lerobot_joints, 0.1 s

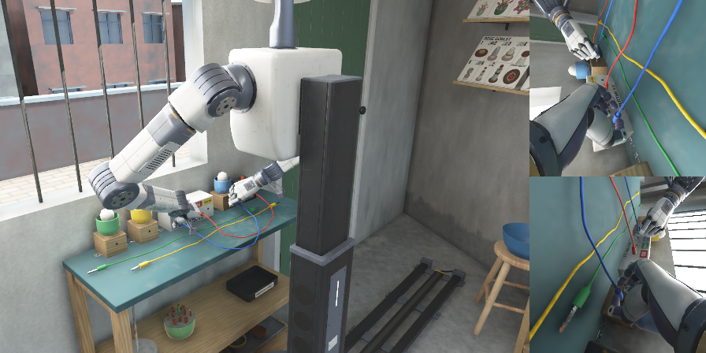R joints 23 54 -72 91 -41 2 29, 468 -217 34, 68 0 -73, 0 100 0, 11, tips 18 29 107, 17 65 108, 7 44 73, -10 41 65, -21 39 59. L joints 37 36 -92 92 -20 -20 15, 471 51 35, 68 0 -73, 0 100 0, 11, tips 17 -29 107, 17 -65 108, 7 -44 74, -10 -40 63, -22 -39 59. Torso joints 840. Base. Camera -660 855 711, 63 -70 -34, -74 -67 1
{"right_j1.pos": 22.7, "right_j2.pos": 54.2, "right_j3.pos": -72.5, "right_j4.pos": 91.2, "right_j5.pos": -40.6, "right_j6.pos": 2.2, "right_j7.pos": 29.2, "right_grip.pos": 11, "right_thumb_x.pos": 17.6, "right_thumb_y.pos": 28.6, "right_thumb_z.pos": 106.7, "right_index_x.pos": 17.4, "right_index_y.pos": 65.0, "right_index_z.pos": 108.1, "right_middle_x.pos": 6.7, "right_middle_y.pos": 43.7, "right_middle_z.pos": 73.5, "right_ring_x.pos": -9.8, "right_ring_y.pos": 40.6, "right_ring_z.pos": 65.0, "right_little_x.pos": -21.2, "right_little_y.pos": 39.2, "right_little_z.pos": 59.1, "left_j1.pos": 36.6, "left_j2.pos": 36.1, "left_j3.pos": -91.7, "left_j4.pos": 92.3, "left_j5.pos": -20.0, "left_j6.pos": -20.3, "left_j7.pos": 15.3, "left_grip.pos": 11, "left_thumb_x.pos": 17.2, "left_thumb_y.pos": -28.7, "left_thumb_z.pos": 106.5, "left_index_x.pos": 17.5, "left_index_y.pos": -65.4, "left_index_z.pos": 108.3, "left_middle_x.pos": 6.6, "left_middle_y.pos": -43.7, "left_middle_z.pos": 73.7, "left_ring_x.pos": -9.9, "left_ring_y.pos": -40.3, "left_ring_z.pos": 63.0, "left_little_x.pos": -21.8, "left_little_y.pos": -38.9, "left_little_z.pos": 58.9, "t1.pos": 840.2, "forward.pos": 0.0, "left.pos": 0.0, "turn_left.pos": 0.0}

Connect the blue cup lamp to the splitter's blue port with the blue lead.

{"right_j1.pos": 20.8, "right_j2.pos": 54.5, "right_j3.pos": -71.2, "right_j4.pos": 92.1, "right_j5.pos": -40.8, "right_j6.pos": 1.8, "right_j7.pos": 28.4, "right_grip.pos": 11, "right_thumb_x.pos": 17.7, "right_thumb_y.pos": 29.2, "right_thumb_z.pos": 106.5, "right_index_x.pos": 17.2, "right_index_y.pos": 65.1, "right_index_z.pos": 107.9, "right_middle_x.pos": 6.7, "right_middle_y.pos": 43.5, "right_middle_z.pos": 73.2, "right_ring_x.pos": -9.9, "right_ring_y.pos": 40.2, "right_ring_z.pos": 66.1, "right_little_x.pos": -20.9, "right_little_y.pos": 39.1, "right_little_z.pos": 59.5, "left_j1.pos": 35.4, "left_j2.pos": 36.4, "left_j3.pos": -91.2, "left_j4.pos": 93.0, "left_j5.pos": -20.9, "left_j6.pos": -20.7, "left_j7.pos": 15.3, "left_grip.pos": 12, "left_thumb_x.pos": 17.1, "left_thumb_y.pos": -28.9, "left_thumb_z.pos": 106.5, "left_index_x.pos": 17.2, "left_index_y.pos": -65.5, "left_index_z.pos": 108.2, "left_middle_x.pos": 6.6, "left_middle_y.pos": -43.7, "left_middle_z.pos": 73.9, "left_ring_x.pos": -9.9, "left_ring_y.pos": -40.3, "left_ring_z.pos": 64.3, "left_little_x.pos": -21.6, "left_little_y.pos": -39.0, "left_little_z.pos": 59.2, "t1.pos": 840.3, "forward.pos": 0.1, "left.pos": 0.0, "turn_left.pos": 0.0}
